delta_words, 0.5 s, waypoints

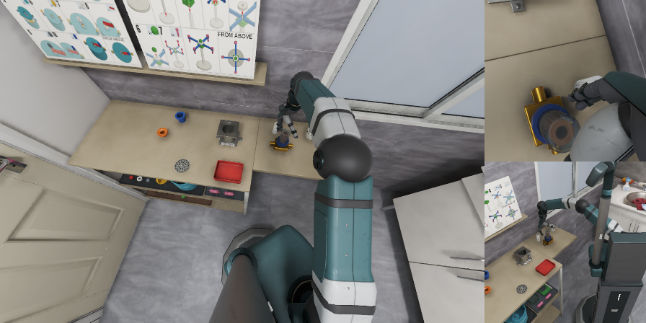R 206 615 450, 23 80 -56, -31 61 73, 96, tips 14 -24 118, 22 113 121, 4 115 124. Base. Head 61 64. Camera 739, 0 90 44, 100 0 0

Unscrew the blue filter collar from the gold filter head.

R left 7 up 1 away 3 cw 68t500500500i500500500m499500500 B500500500
